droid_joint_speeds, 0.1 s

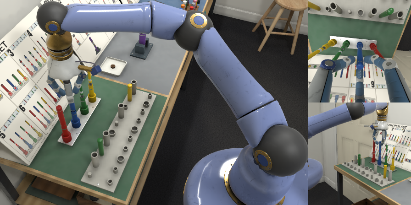R joints -139 -68 -98 69 -67 91 -39, 625 -65 164, 1 0 -100, 41 91 0, 24, tips 0 -20 146, 17 10 146, -17 10 146. Torso joints 533. Base. Camera 257 420 801, 15 -64 -75, -95 -31 7

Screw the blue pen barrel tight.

[0.07, -0.11, 0.19, 0.08, -0.16, 0.05, -2.03, 0.83, 0.000, 0.000, 0.000, 0.000, 0.000, 0.000, 0.000, 0.000, 0.000, 0.000, 0.000, 0.000, 0.00]
